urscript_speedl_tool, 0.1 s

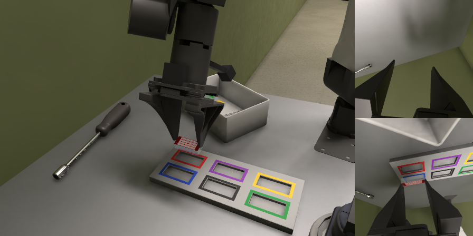R 0 280 370, -22 89 -39, 88 1 -47, 44. L -262 232 125, -43 85 31, -84 -24 -49, 75. Camera 338, -4 55 84, 100 6 0

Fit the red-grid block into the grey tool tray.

speedl(in_tool([0.008, 0.002, 0.016, -0.03, 0.01, 0.01]), a=5) # right
rq_move(141) # right
speedl(in_tool([0.000, 0.000, 0.000, 0.00, 0.00, 0.00]), a=5) # left
rq_move(0) # left
